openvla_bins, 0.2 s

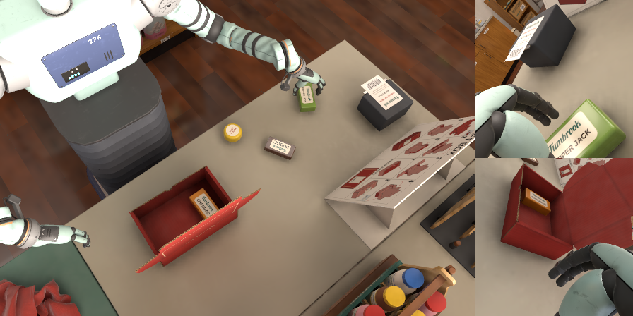R -409 205 990, -1 44 90, 100 -1 2, 54, tips 13 6 104, 18 73 105, 3 73 105. L 227 -215 1311, -1 44 90, -100 8 -5, 62, tips 12 -2 105, 18 -75 105, 4 -77 105. Base. Camera 1123, 1 -44 -90

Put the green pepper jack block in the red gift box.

128 128 128 128 128 128 171 128 128 128 128 128 128 128 128 128 128 133 138 128 128 128 143 128 124 128 128 131 128 128 130 128 128 128 128
